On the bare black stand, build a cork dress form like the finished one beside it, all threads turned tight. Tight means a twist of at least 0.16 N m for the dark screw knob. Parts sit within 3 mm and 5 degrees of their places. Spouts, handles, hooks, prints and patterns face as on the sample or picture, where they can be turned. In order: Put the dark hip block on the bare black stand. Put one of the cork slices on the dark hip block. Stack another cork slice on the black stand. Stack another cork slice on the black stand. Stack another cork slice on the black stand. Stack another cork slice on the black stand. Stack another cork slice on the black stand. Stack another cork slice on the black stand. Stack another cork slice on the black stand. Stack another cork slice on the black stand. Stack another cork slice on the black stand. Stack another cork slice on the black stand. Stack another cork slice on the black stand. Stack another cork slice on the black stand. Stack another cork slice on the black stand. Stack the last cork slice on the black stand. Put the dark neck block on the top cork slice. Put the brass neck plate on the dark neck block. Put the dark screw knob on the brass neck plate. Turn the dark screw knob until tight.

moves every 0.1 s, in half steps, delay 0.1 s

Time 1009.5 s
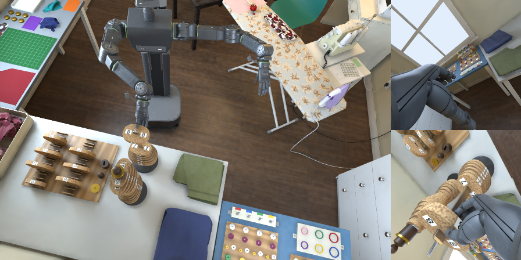C565 R453786384497492400494600493017t513524604i518554605m503554605r490553602l477552591e405762482 L614780455502598479492521597080t513510603i518411604m503410605r489410602l476412586e579772546

R497638503
R499632502
R499612502
R497586503
R497556503
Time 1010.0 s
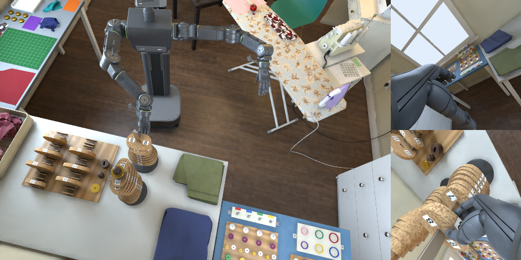C565 R453813384497492400494600492017t513524604i518554605m503554605r490553602l477552591e406775479 L614780455502598479492521597080t513510603i518411604m503410605r489410602l476412586e579772546

R497530503502500499500t500514496i500491497m501496499r500497499
R497514503512502499500t500505499i500497499m500499500r500499500
R497504503523502500500t500499500i500501500m500501500r500501500l500501500
R497496503533502499500t500499500r500502500l500502500
R499490502539502500500t500499500i500502500m500502500r500502500l500503500
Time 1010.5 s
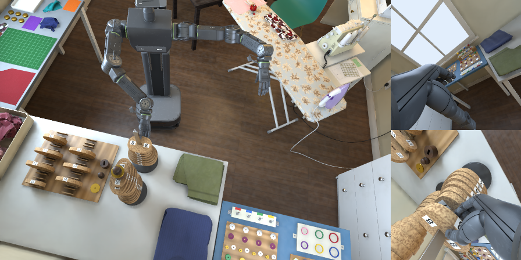C565 R453819385496497400494600497019t513522604i518554605m503554605r490553602l477552591e407777479 L614780455502598479492521597080t513510603i518411604m503410605r489410602l476412586e579772546

R499490502543502499500t500498500i500502500m500503500r500503500l500503500
R500494506543502499500t500495500i500506500m500507500r500507500l500507500
R501504510543502497500t500496500m500505500l500508500e563532510
R500514515539502498500i500503500e570538512
R498528521532502497500e555534510
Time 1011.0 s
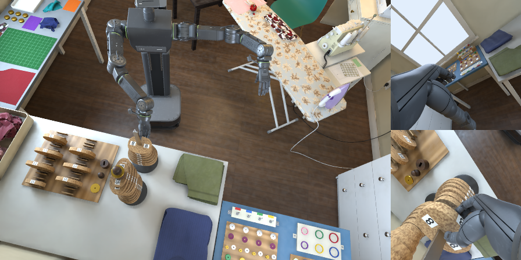C565 R453819385495525403495597525030t513518604i518561606m503561605r490560602l477560592e414779480 L614780454502598479492521597080t513510603i518411604m503410605r489410602l476412586e579772546

R495538528527502499500m501500500e531524508
R495532536518502499500e491512498
R498520544512500499500
R502508560i500505501
R507500579
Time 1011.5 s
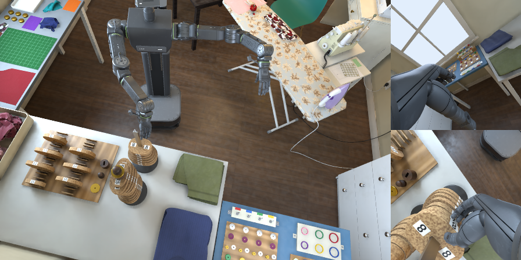C565 R453826390495542409496590542030t513517604i518560605m504561605r490561602l477563591e417783480 L614780455501598479492521597080t513510603i518411604m503410605r489410602l476412586e579772546

R513498594e430460494
R514498596e450452499
R509498572e470458504
hold
hold
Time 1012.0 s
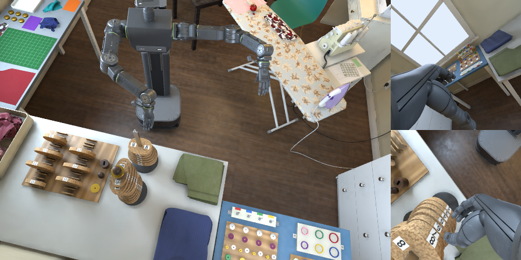C565 R456825405495543410496590543031t513517604i518561606m504561605r490561602l477563591e403776479 L614780455501598479492521597080t513510603i518411604m503410605r489410602l476412586e579772546

hold
hold
hold
B501496500
B504483498
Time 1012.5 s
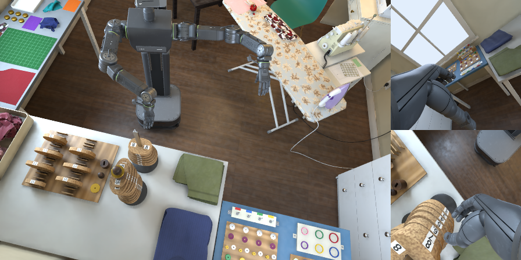C565 R456826407495543410496590543031t513517604i518561606m504561605r490561602l477563591e402774479 L614780454502598479492521597080t513510603i518411604m503410605r489410602l476412586e579772546

B507467497
B509456496
R481502499 B510453495
B509459495
B506474497
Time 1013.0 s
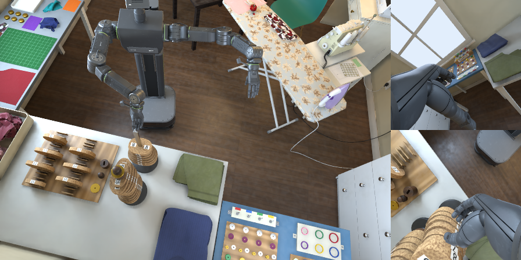C565 R433826402494543410497590544031t513517604i518561606m504561605r490561602l477563591e380774475 L591779447502598479493521598080t513510603i518411604m503410605r489410602l476412586e558772539

hold
hold
hold
hold
hold
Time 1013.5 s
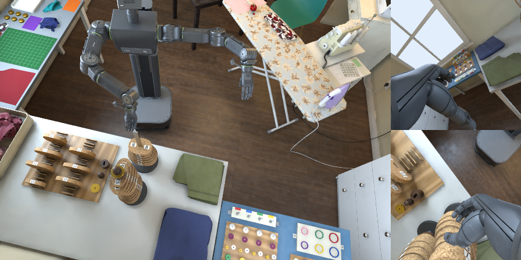C565 R432826402493543410496590543031t513517604i518561606m504561605r490561602l477563591e378774474 L591781447501598479493521597080t513510603i518411604m503410605r489410602l476412586e556772538

hold
hold
hold
hold
hold
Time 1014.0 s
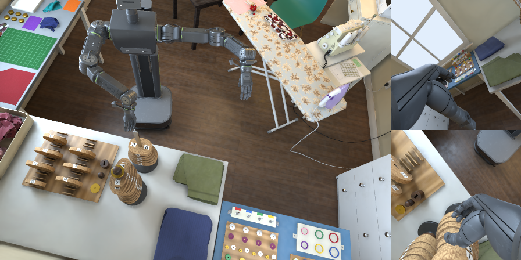C565 R430826401493543410497590543031t513517604i518561606m504561605r490561602l477563591e378774474 L588780446501598479493521598080t513510603i518411604m503410605r489410602l476412586e556772538

hold
hold
hold
R492500502501496502500t500501501i500498500m500498500r500498500l500498500
R484502502502490506500t500503500i500497500m500499500
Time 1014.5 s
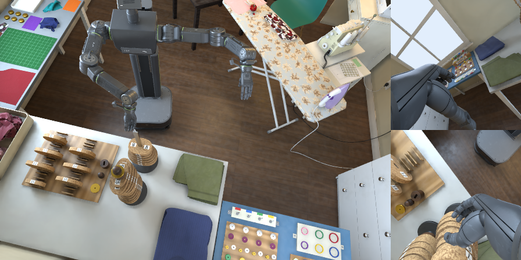C565 R430826401493543410497590543031t513517604i518561606m504561605r490561602l477563591e378774474 L589780446501598479493521598080t513510603i518411604m503410605r489410602l476412586e556772538

R468504503505482511500t500510498i500494499m500497499
R453508502506474515500t500501500i500499500m500499500
R438510502508466521500i500501500
R432512502509460525500e452486507
R428512501509456526500e453480509
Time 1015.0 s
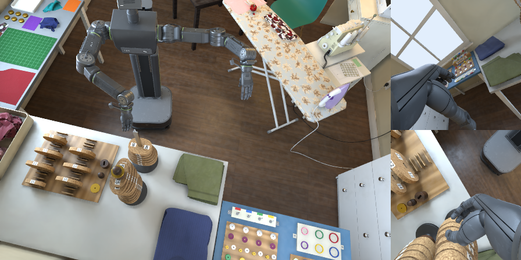C565 R423827401503546411482588545026t513520604i518558605m504559605r490559602l477561591e370773474 L589780446501598479493521598080t513510603i518411604m503410605r489410602l476412586e556772538

R426512502511456526500e455482508
R426514502511456526500
R425514500511456526500
R425514500511456526500
R425514500509456526500
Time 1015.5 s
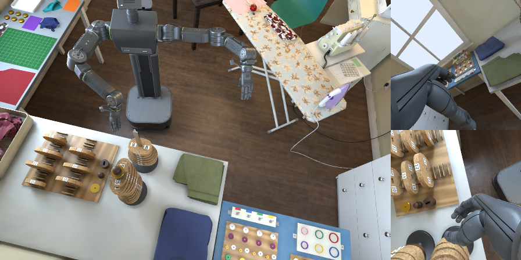C565 R411830401519553418456580541027t513520605i518559605m504559605r490559602l477561591e361771476 L589780446501598479493521597080t513510603i518411604m503410605r489410602l476412586e556772538

R425514500510456528500
R427514499510456528500
R427512499512456528500
R427512499511456526500
R427512499509456526500
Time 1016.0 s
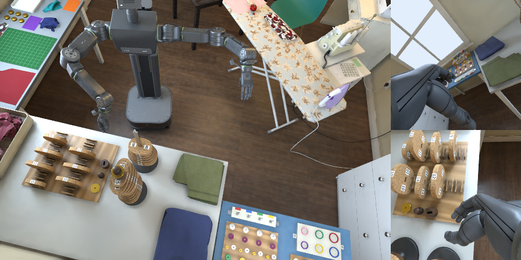C565 R397834401532564430431566529027t513520605i518559605m504559605r490559602l477561591e352771479 L589780446501598479493521597080t513510603i518411604m503410605r489410602l476412586e556772538

R427512499509456526500
R427512499509456526500
R427514499509456526500
R429514499509456526500
R429514499510456528500
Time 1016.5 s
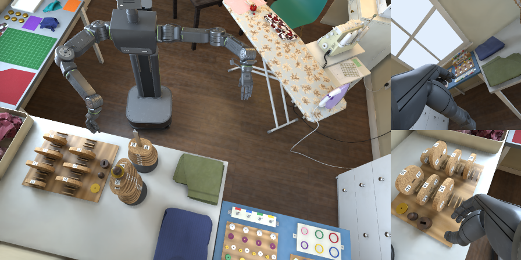C565 R382837401539575447413549506027t513520605i518559605m504559605r490559602l477561591e343772482 L589780446501598479493521597080t513510603i518411604m503410605r489410602l476412586e556772538

R429514499512456528500
R429512499512456528500
R429512499511456526500
R430514501509456526500
R430514501509456526500
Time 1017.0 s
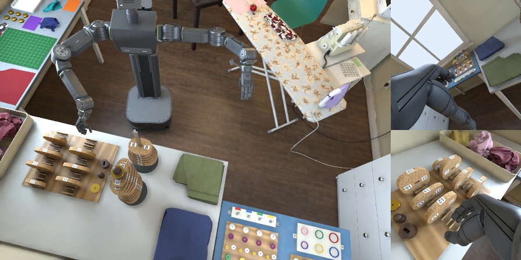C565 R369840400537585463407534484027t513520605i518559605m504559605r490559602l477561591e339773484 L589780446501598479493521598080t513510603i518411604m503410605r489410602l476412586e556772538

R432514500509456526500
R431514498509456526500
R431514498509454526500
R431514498509456526500
R432514500510456528500
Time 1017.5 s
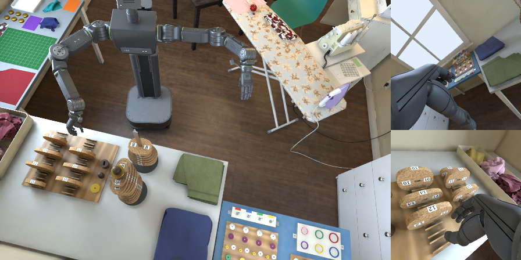C565 R356843400530593480412519457027t513520605i518559605m504559605r490559602l477561591e334775487 L589780446501598479493521597080t513510603i518411604m503410605r489410602l476412586e556772538

R432514500510456528500e483524507
R432514500512456528500e480530512
R432516500511456526500
R432514500509456526500
R432514500509456526500
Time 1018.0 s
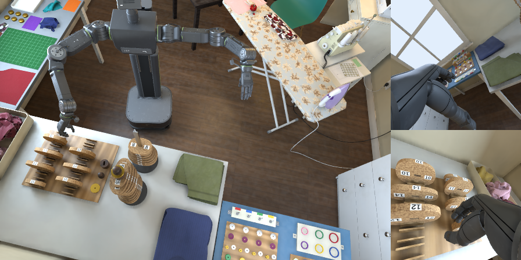C565 R342846400515599494426507433027t513520605i518559605m504559605r490559602l477561591e330779489 L589780446501598479493521598080t513510603i518411604m503410605r489410602l476412586e556772538

R434514499509454526500
R432516502509454526500
R432516502509456526500
R434516501509456526500
R434516501509456526500
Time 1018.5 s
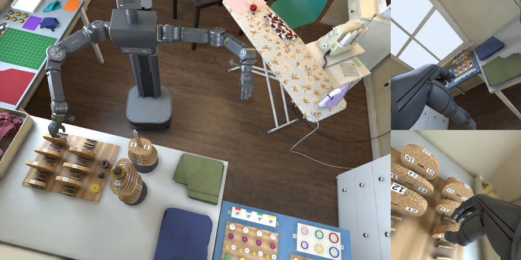C565 R328849400498600503450501413027t513520605i518559605m504559605r490559602l477561591e328782491 L589780446501598479493521598080t513510603i518411604m503410605r489410602l476412586e556772538

R438514500509458526500
R442512501508462523500
R455510502507470519500
R468508503504478514500
R482502503
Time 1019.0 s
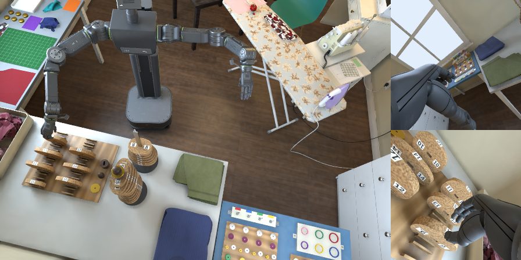C565 R316853400480598506475501403027t513520605i518559605m504559605r490559602l477561591e327785492 L589780446501598479493521598080t513510603i518411604m503410605r489410602l476412586e556772538

R490500503501494504500
hold
hold
hold
hold
